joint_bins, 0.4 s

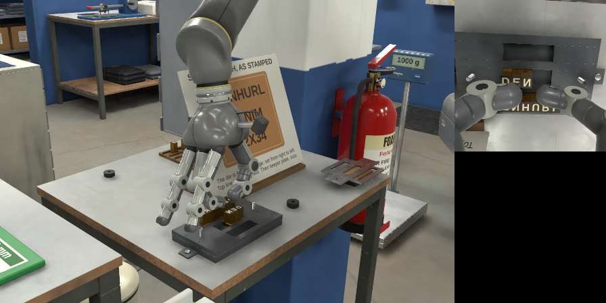R joints 17 37 13 113 -12 46 -73, 510 -11 58, -15 15 -98, 59 81 4, 13, tips 0 -20 158, 30 111 167, 0 16 161, -30 116 164. Torso joints 792. Base. Camera 418 760 446, 11 -93 -35, -99 -12 1

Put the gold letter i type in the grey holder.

120 144 124 84 116 157 127 23 128 128 128 128 135 123 128 128 128 128 132 125 128 128 128 128
